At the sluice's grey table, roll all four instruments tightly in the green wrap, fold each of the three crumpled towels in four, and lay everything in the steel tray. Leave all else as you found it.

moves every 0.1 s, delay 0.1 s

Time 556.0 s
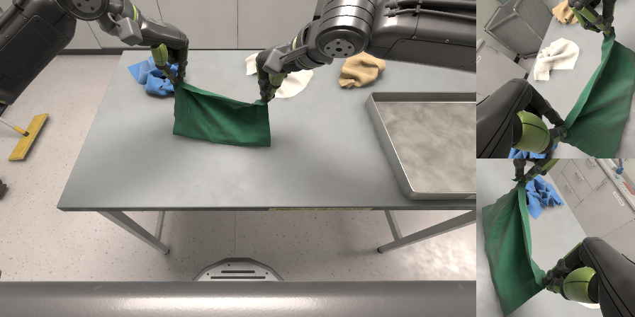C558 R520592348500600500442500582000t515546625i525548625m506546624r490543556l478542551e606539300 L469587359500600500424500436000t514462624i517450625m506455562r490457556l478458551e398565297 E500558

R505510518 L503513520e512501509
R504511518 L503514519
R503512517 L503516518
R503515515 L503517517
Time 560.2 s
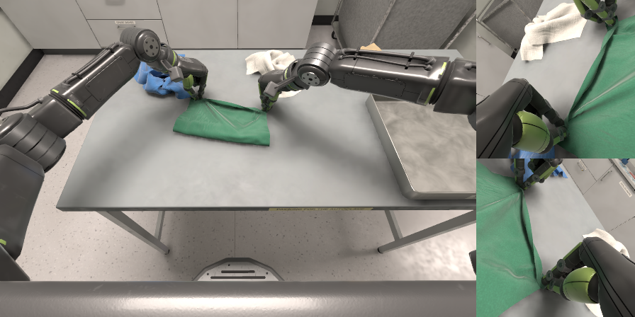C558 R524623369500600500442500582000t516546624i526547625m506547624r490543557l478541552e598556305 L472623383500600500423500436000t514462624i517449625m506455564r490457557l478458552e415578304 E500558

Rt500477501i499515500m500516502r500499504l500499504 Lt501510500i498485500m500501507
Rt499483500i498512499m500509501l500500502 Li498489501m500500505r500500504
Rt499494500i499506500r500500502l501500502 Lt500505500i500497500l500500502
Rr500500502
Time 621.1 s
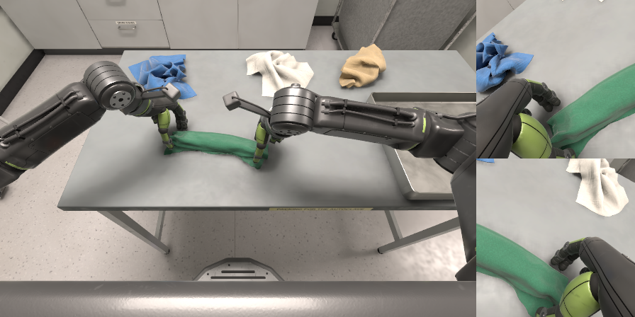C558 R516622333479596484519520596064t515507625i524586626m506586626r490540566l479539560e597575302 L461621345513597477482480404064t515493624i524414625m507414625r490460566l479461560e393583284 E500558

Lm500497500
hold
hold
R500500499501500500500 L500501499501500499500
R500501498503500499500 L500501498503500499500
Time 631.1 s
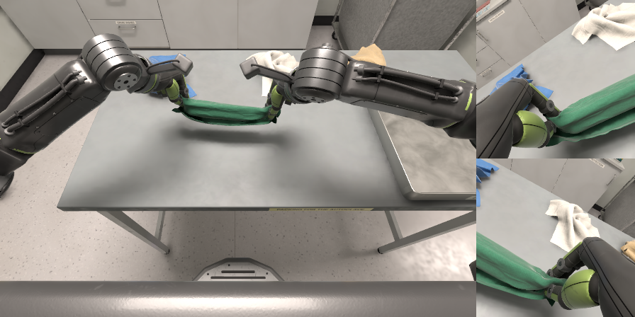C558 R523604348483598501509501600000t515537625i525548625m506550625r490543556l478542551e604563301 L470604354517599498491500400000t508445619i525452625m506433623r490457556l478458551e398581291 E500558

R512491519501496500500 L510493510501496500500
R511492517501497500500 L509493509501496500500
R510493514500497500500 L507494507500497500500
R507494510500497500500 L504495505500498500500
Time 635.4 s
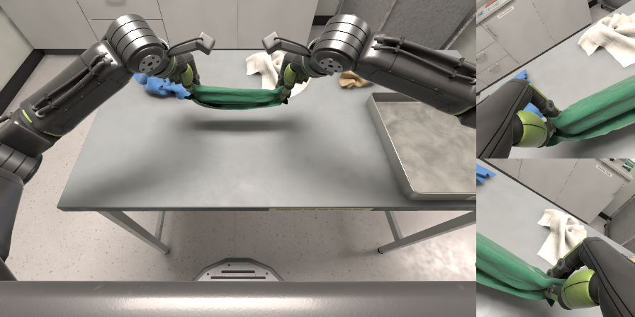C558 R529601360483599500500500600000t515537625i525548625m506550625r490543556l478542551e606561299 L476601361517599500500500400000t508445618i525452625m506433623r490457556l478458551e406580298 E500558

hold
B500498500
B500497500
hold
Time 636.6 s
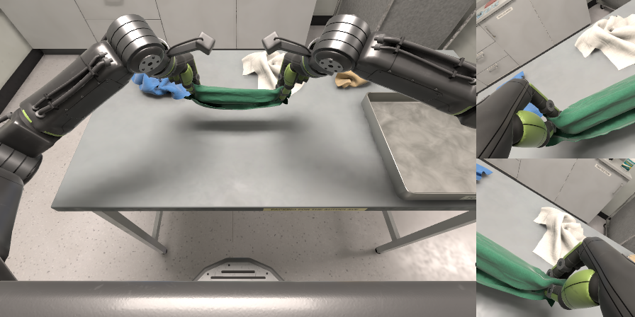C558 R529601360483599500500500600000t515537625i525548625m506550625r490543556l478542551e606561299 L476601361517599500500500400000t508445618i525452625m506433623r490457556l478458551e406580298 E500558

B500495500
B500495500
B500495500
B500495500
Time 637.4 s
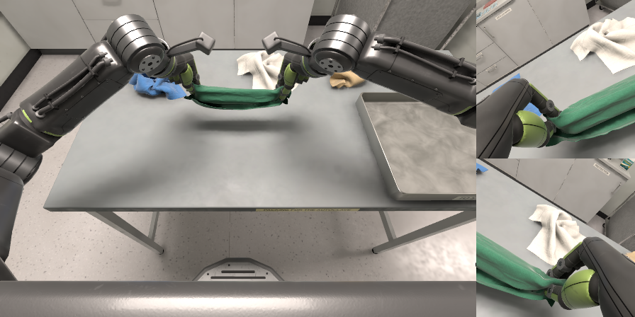C558 R529601360483599500500500600000t515537625i525548625m506550625r490543556l478542551e606561299 L476601361517599500500500400000t508445618i525452625m506433623r490457556l478458551e406580298 E500558

B500495500
B500495500
B500495500
B500495501
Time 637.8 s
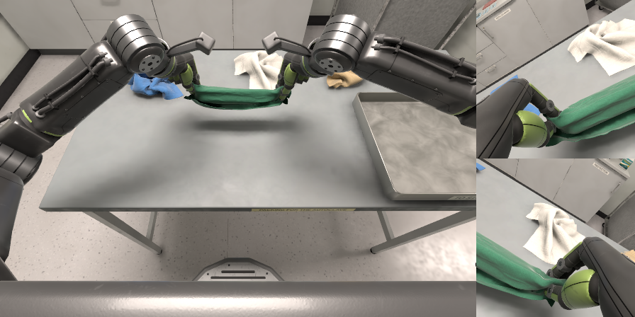C558 R529601360483599500500500600000t515537625i525548625m506550625r490543556l478542551e606561299 L476601361517599500500500400000t508445618i525452625m506433623r490457556l478458551e406580298 E500558

B500495500
B501495500
B501496500
B500496500
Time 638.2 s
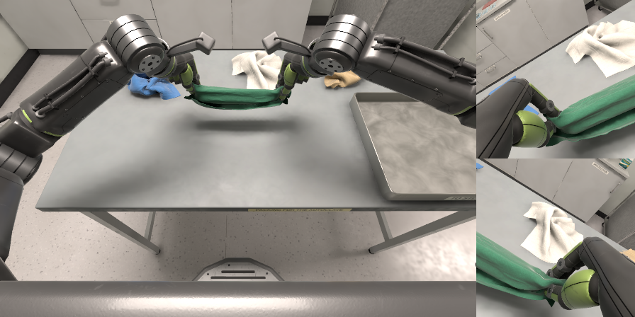C558 R529601360483599500500500600000t515537625i525548625m506550625r490543556l478542551e606561299 L476601361517599500500500400000t508445618i525452625m506433623r490457556l478458551e406580298 E500558

B500496500
B500496500
B500497500
B500497500
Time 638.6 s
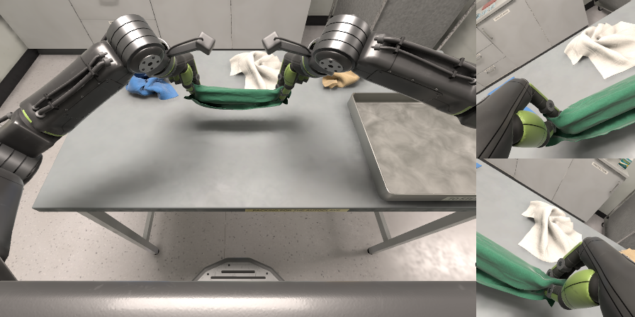C558 R529601360483599500500500600000t515537625i525548625m506550625r490543556l478542551e606561299 L476601361517599500500500400000t508445618i525452625m506433623r490457556l478458551e406580298 E500558

hold
B500498500
B500498500
hold
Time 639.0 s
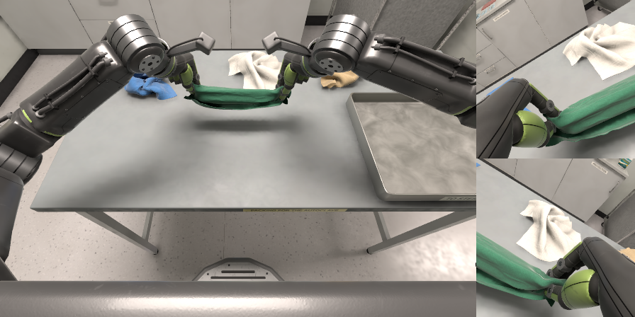C558 R529601360483599500500500600000t515537625i525548625m506550625r490543556l478542551e606561299 L476601361517599500500500400000t508445618i525452625m506433623r490457556l478458551e406580298 E500558

B500499500
hold
hold
hold
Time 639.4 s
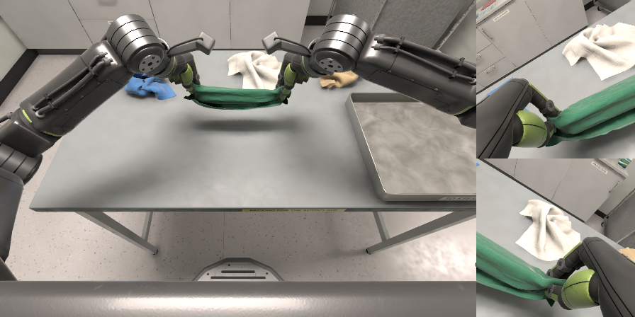C558 R529601360483599500500500600000t515537625i525548625m506550625r490543556l478542551e606561299 L476601361517599500500500400000t508445618i525452625m506433623r490457556l478458551e406580298 E500558

B500499500
hold
B500499500
B500498500
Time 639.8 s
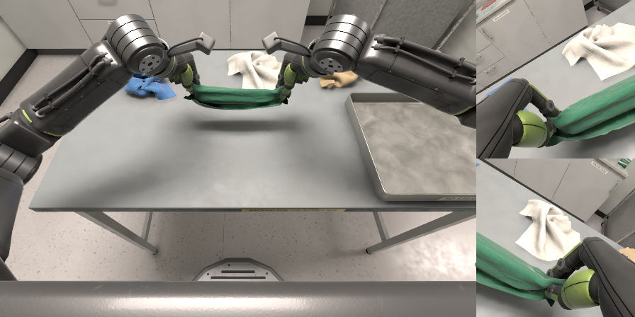C558 R529601360483599500500500600000t515537625i525548625m506550625r490543556l478542551e606561299 L476601361517599500500500400000t508445618i525452625m506433623r490457556l478458551e406580298 E500558

B500497500
B500497500
B500497500
B500497500
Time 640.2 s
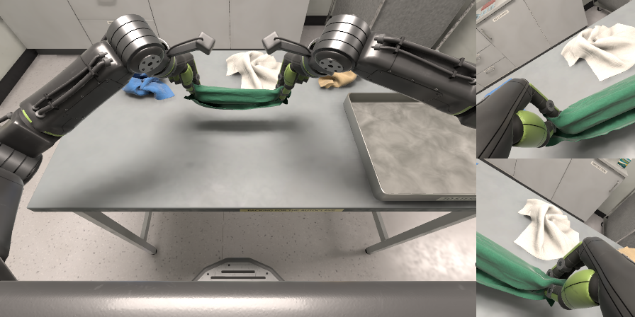C558 R529601360483599500500500600000t515537625i525548625m506550625r490543556l478542551e606561299 L476601361517599500500500400000t508445618i525452625m506433623r490457556l478458551e406580298 E500558

B500497500
B500496500
B500496500
B500496500
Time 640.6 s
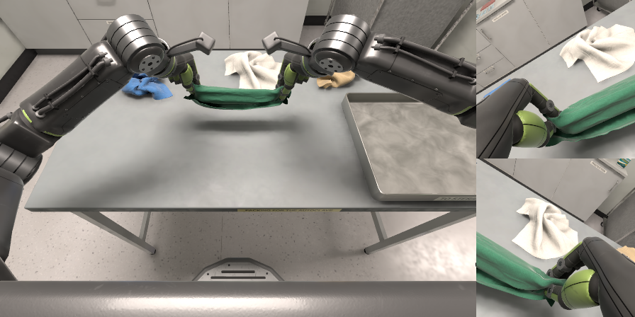C558 R530601360483599500500500600000t515537625i525548625m506550625r490543556l478542551e606561299 L476601361517599500500500400000t508445618i525452625m506433623r490457556l478458551e406580298 E500558

B500495500
B500495500
B500495500
B501495500
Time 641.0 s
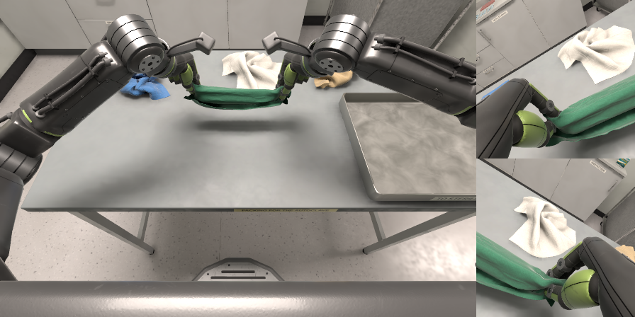C558 R529601360483599500500500600000t515537625i525548625m506550625r490543556l478542551e606561299 L476601361517599500500500400000t508445618i525452625m506433623r490457556l478458551e406580298 E500558

B501495500
B500495500
B500494500
B500494500
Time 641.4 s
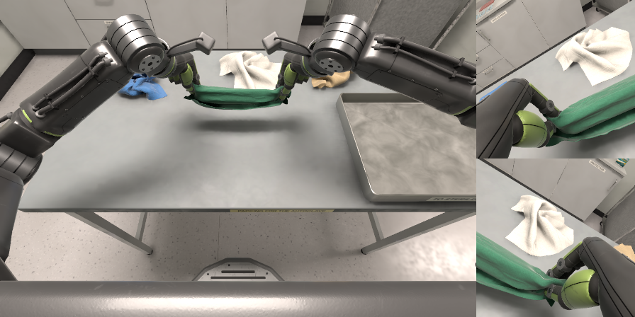C558 R530601360483599500500500600000t515537625i525548625m506550625r490543556l478542551e606561299 L476601361517599500500500400000t508445618i525452625m506433623r490457556l478458551e406580298 E500558

B500495500
B500495500
B500495500
B500495501
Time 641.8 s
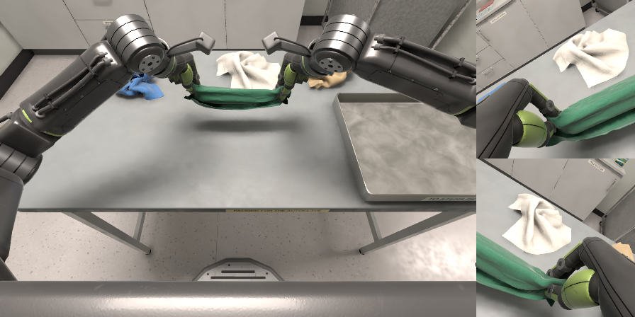C558 R529601360483599500500500600000t515537625i525548625m506550625r490543556l478542551e606561299 L476601361517599500500500400000t508445618i525452625m506433623r490457556l478458551e406580298 E500558

B500495500
B500495500
B500495500
B500495500
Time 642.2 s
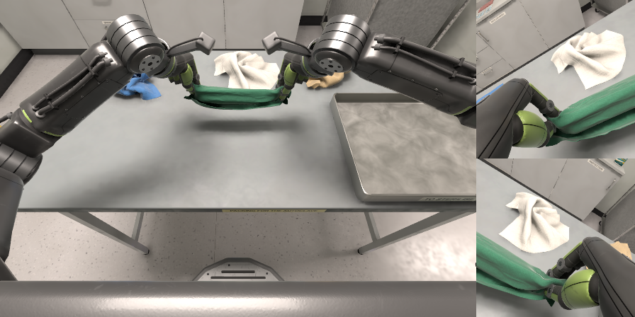C558 R529601360483599500500500600000t515537625i525548625m506550625r490543556l478542551e606561299 L476601361517599500500500400000t508445618i525452625m506433623r490457556l478458551e406580298 E500558

B500495500
B500496500
B500497500
B500497500
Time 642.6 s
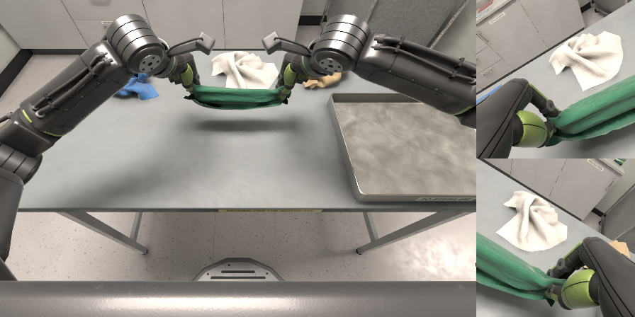C558 R529601360483599500500500600000t515537625i525548625m506550625r490543556l478542551e606561299 L476601361517599500500500400000t508445618i525452625m506433623r490457556l478458551e406580298 E500558

B501497500
B501497500
B500497500
hold
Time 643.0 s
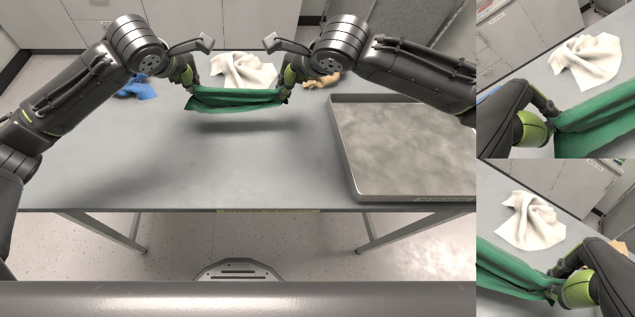C558 R530601360483599500500500600000t515537625i525548625m506550625r490543556l478542551e606561299 L476601361517599500500500400000t507445618i525452625m506433623r490457556l478458551e406580298 E500558

L499498498 B500498500
hold
hold
L499499499500499500500
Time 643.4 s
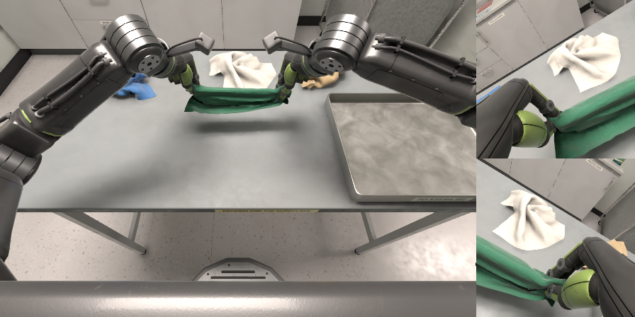C558 R530601360483599500500500600000t515537625i525548625m506550625r490543556l478542551e606561299 L475601361517599500500500400000t507445618i525452625m506433623r490457556l478458551e406580298 E500558

hold
hold
B500499500
L500498499
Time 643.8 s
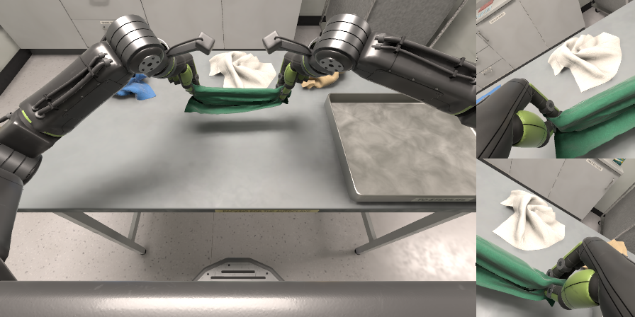C558 R530601360483599500500500600000t515537625i525548625m506550625r490543556l478542551e606561299 L475601361517599500501500400000t507445618i525452625m506433623r490457556l478458551e406580298 E500558

B500498500
B500497500
hold
B500497500
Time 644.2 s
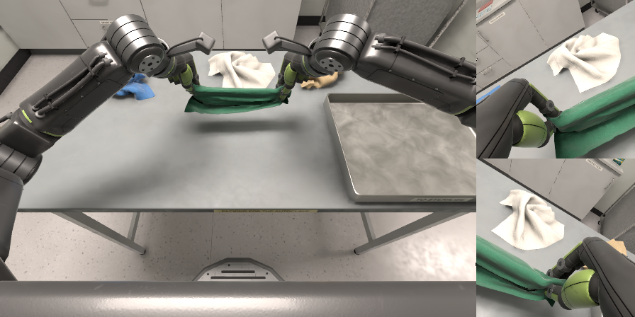C558 R530601360483599500500500600000t515537625i525548625m506550625r490543556l478542551e606561299 L475601361517599500501500400000t507445618i525452625m506433623r490457556l478458551e406580298 E500558

B500497500
B500496500
B500496500
B500496500
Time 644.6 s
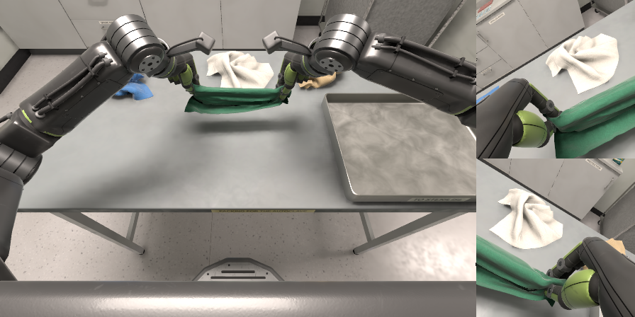C558 R530601360483599500500500600000t515537625i525548625m506550625r490543556l478542551e606561299 L475601361517599500501500400000t507445618i525452625m506433623r490457556l478458551e406580298 E500558

B500496500
B500496500
B500495500
B500495500
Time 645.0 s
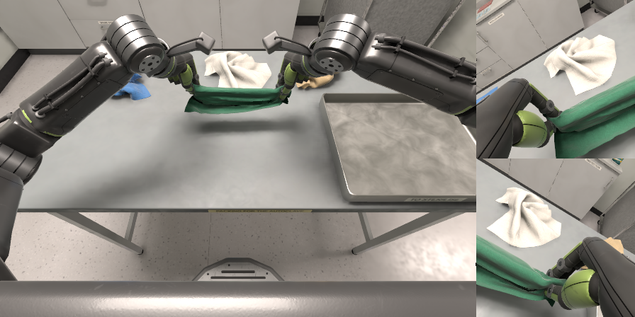C558 R530601360483599500500500600000t515537625i525548625m506550625r490543556l478542551e606561299 L475601361517599500501500400000t507445618i525452625m506433623r490457556l478458551e406580298 E500558

B500495500
B500495500
B501494500
B501494500
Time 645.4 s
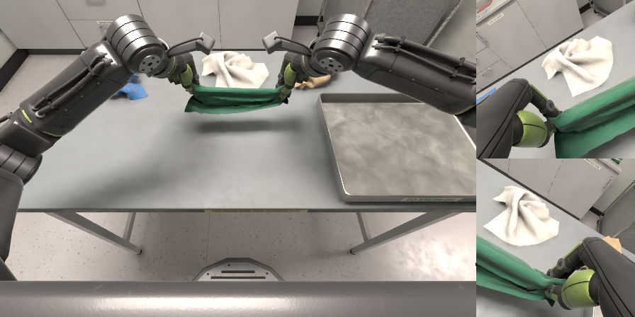C558 R530601360483599500500500600000t515537625i525548625m506550625r490543556l478542551e606561299 L475601361517599500501500400000t507445618i525452625m506433623r490457556l478458551e406580298 E500558

B500495500
B500495500
B500495501
B500495501
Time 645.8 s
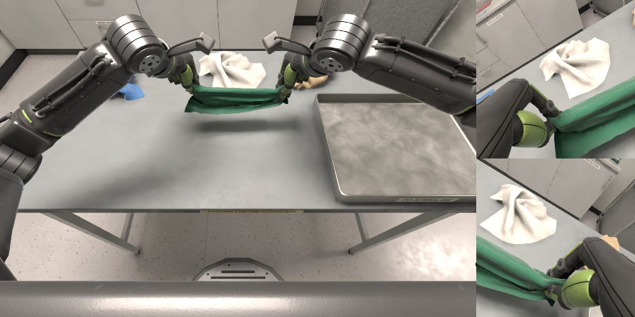C558 R530601360483599500500500600000t515537625i525548625m506550625r490543556l478542551e606561299 L475601361517599500501500400000t507445618i525452625m506433623r490457556l478458551e406580298 E500558

B500495500
B500495499
B500495500
B500495500
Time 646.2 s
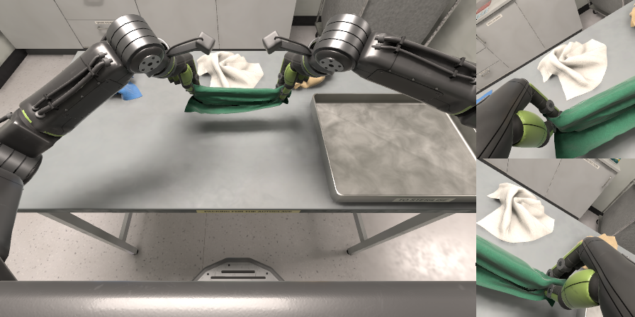C558 R530601360483599500500500600000t515537625i525548625m506550625r490543556l478542551e606561299 L475601361517599500500500400000t507445618i525452625m506433623r490457556l478458551e406580298 E500558

R500498499 B500495500
B500496500
B500496500
B500496500
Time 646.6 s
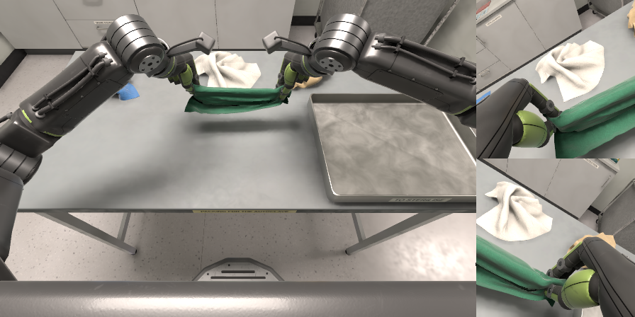C558 R530601360483599500500500600000t515537625i525548625m506550625r490543556l478542551e606561299 L475601361517599500501500400000t507445618i525452625m506433623r490457556l478458551e406580298 E500558

B500496500
B500497500
B500498500
B500498500
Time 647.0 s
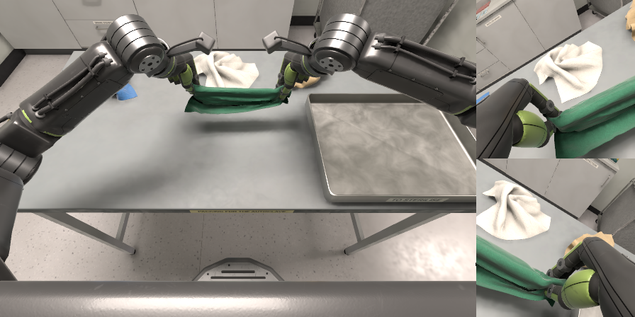C558 R529601360483599500500500600000t515537625i525548625m506550625r490543556l478542551e606561299 L475601361517599500501500400000t507445618i525452625m506433623r490457556l478458551e406580298 E500558

hold
B500498500
hold
hold
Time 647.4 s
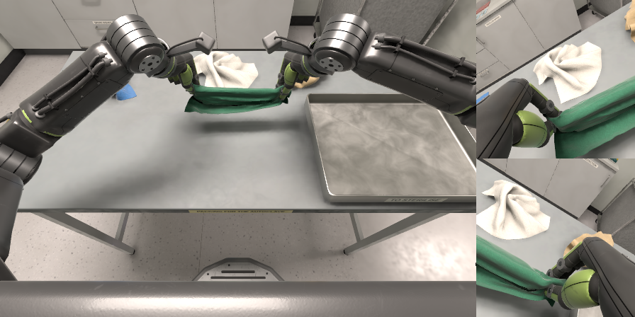C558 R530600360483599500500500600000t515537625i525548625m506550625r490543556l478542551e606561299 L475601361517599500501500400000t507445618i525452625m506433623r490457556l478458551e406580298 E500558

hold
hold
B501499500
hold
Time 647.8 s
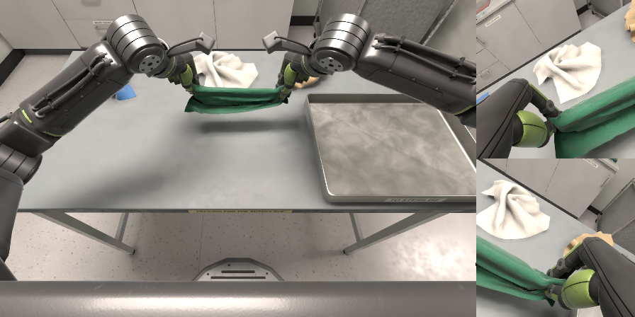C558 R530600360483599500500500600000t515537625i525548625m506550625r490543556l478542551e606561299 L475601361517599500501500400000t507445618i525452625m506433623r490457556l478458551e406580298 E500558

B500499500
B500498500
B500497500
B500497500
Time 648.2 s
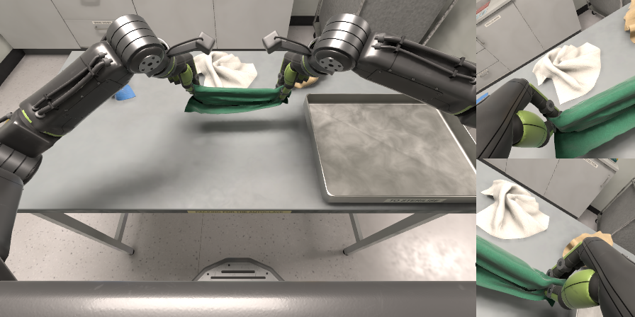C558 R530600360483599500500500600000t515537625i525548625m506550625r490543556l478542551e606561299 L475601361517599500500500400000t507445618i525452625m506433623r490457556l478458551e406580298 E500558

B500497500
B500497500
B500497500
B500496500
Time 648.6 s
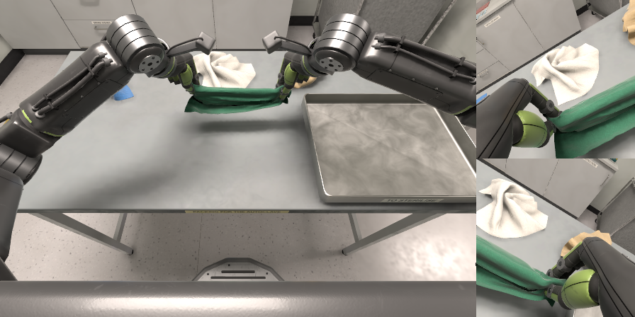C558 R530601360483599500500500600000t515537625i525548625m506550625r490543556l478542551e606561299 L475601361517599500501500400000t507445618i525452625m506433623r490457556l478458551e406580298 E500558

B500496500
B500496500
B500495500
B500495501
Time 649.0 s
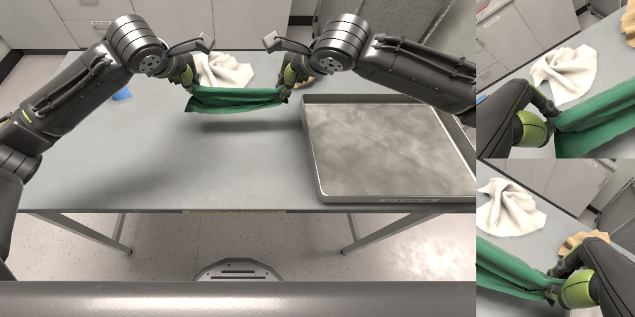C558 R530601360483599500500500600000t515537625i525548625m506550625r490543556l478542551e606561299 L475601361517599500501500400000t507445618i525452625m506433623r490457556l478458551e406580298 E500558

B500495500
B500495500
B500495500
B500495500
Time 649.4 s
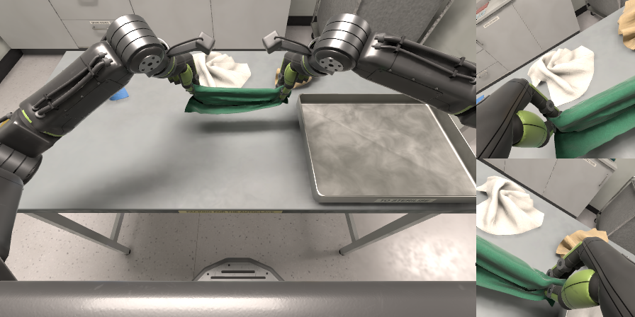C558 R530601360483599500500500600000t515537625i525548625m506550625r490543556l478542551e606561299 L475601361517599500500500400000t507445618i525452625m506433623r490457556l478458551e406580298 E500558

B500494500
B501494500
B501495500
B500495500
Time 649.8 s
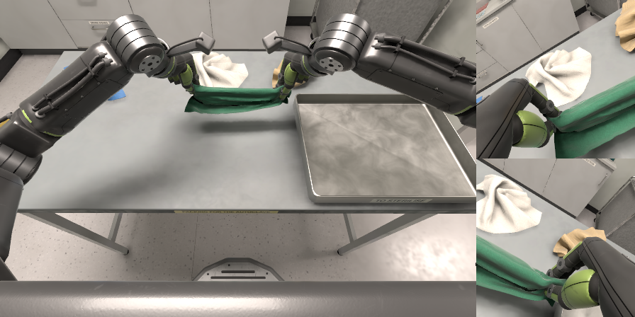C558 R530600360483599500500500600000t515537625i525548625m506550625r490543556l478542551e606561299 L475601361517599500500500400000t507445618i525452625m506433623r490457556l478458551e406580298 E500558

B500495500
B500495500
B500495500
B500495500
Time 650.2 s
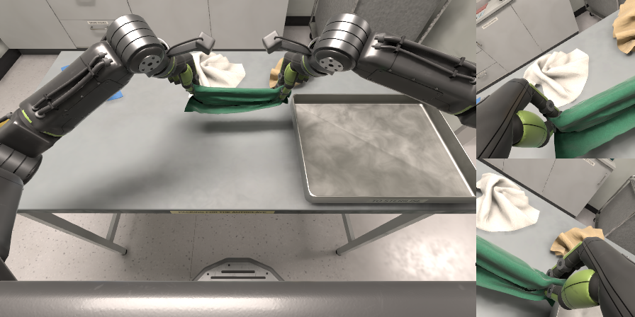C558 R530600360483599500500500600000t515537625i525548625m506550625r490543556l478542551e606561299 L475601361517599500500500400000t507445618i525452625m506433623r490457556l478458551e406580298 E500558

B500495500
B500495500
B500496500
B500496500
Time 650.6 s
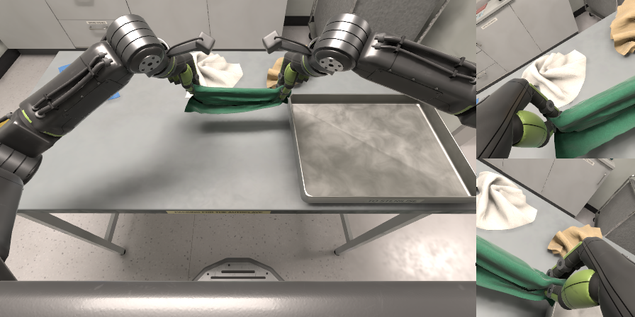C558 R530601360483599500500500600000t515537625i525548625m506550625r490543556l478542551e606561299 L475601361517599500500500400000t507445618i525452625m506433623r490457556l478458551e406580298 E500558

B500497500
B500497500
B500497500
B500497500
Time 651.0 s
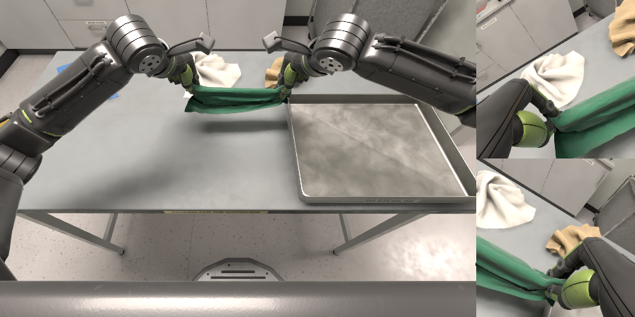C558 R530601360483599500500500600000t515537625i525548625m506550625r490543556l478542551e606561299 L475601361517599500500500400000t507445618i525452625m506433623r490457556l478458551e406580298 E500558

hold
B500498500
hold
hold
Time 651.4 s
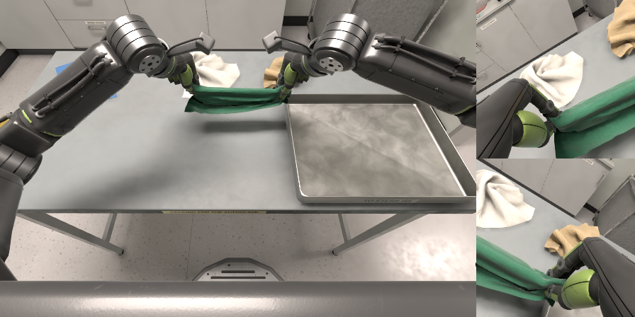C558 R530600360483599500500500600000t515537625i525548625m506550625r490543556l478542551e606561299 L475601361517599500500500400000t507445618i525452625m506433623r490457556l478458551e406580298 E500558

hold
hold
hold
B500499500
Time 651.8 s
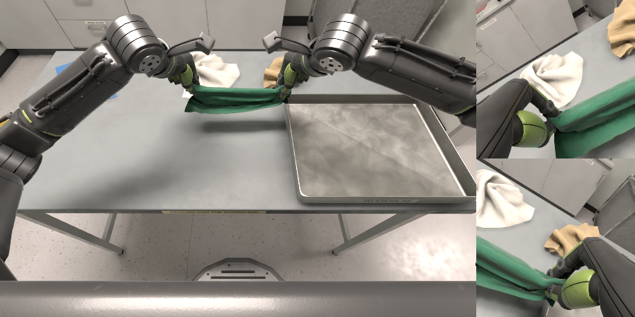C558 R530601360483599500500500600000t515537625i525548625m506550625r490543556l478542551e606561299 L475601361517599500500500400000t507445618i525452625m506433623r490457556l478458551e406580298 E500558

hold
B500498500
B500497500
hold
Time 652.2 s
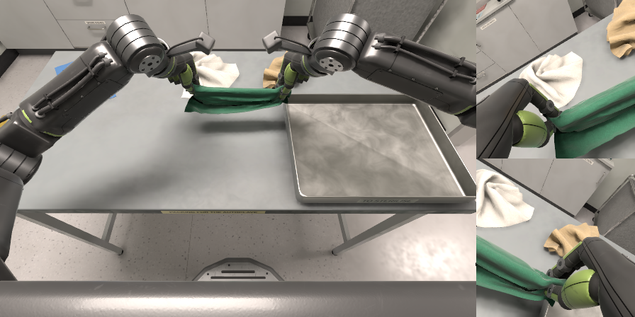C558 R530600360483599500500500600000t515537625i525548625m506550625r490543556l478542551e606561299 L475601361517599500500500400000t507445618i525452625m506433623r490457556l478458551e406580298 E500558

B501497500
B501497500
B500496500
B500496500
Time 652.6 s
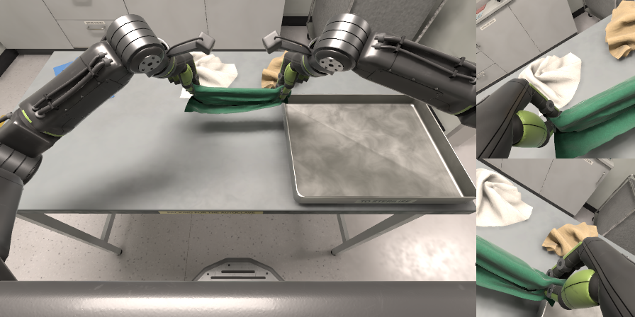C558 R530601360483599500500500600000t515537625i525548625m506550625r490543556l478542551e606561299 L475601361517599500501500400000t507445618i525452625m506433623r490457556l478458551e406580298 E500558

B500496500
B500496500
B500495500
B500495501
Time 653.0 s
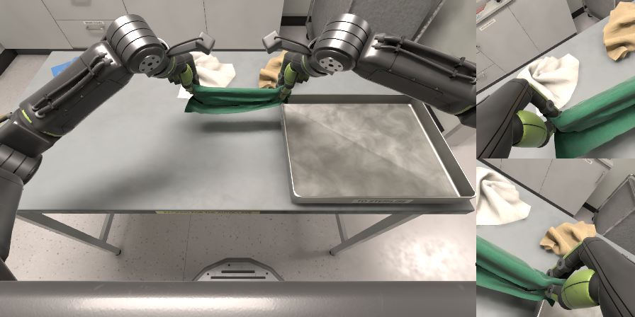C558 R530600360483599500500500600000t515537625i525548625m506550625r490543556l478542551e606561299 L475601361517599500500500400000t507445618i525452625m506433623r490457556l478458551e406580298 E500558

B500495500
B500495500
B500495500
B500495500
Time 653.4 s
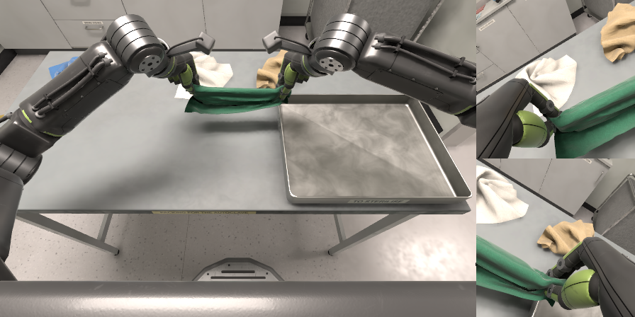C558 R530601360483599500500500600000t515537625i525548625m506550625r490543556l478542551e606561299 L475601361517599500501500400000t507445618i525452625m506433623r490457556l478458551e406580298 E500558

B500495500
B500495500
B500494500
B500494500
